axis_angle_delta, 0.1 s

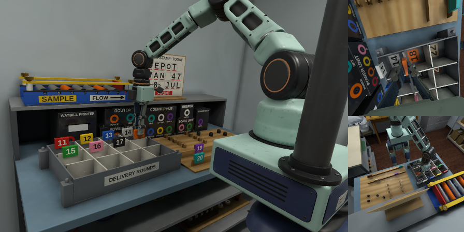R 563 75 898, -1 0 -100, -100 -6 1, 11. Base. Camera -196 522 1171, 75 -62 -23, -62 -78 9

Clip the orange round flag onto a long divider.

position: 0.0 0.1 -0.6; gripper: 0.0
base: 0.0 0.0 0.0
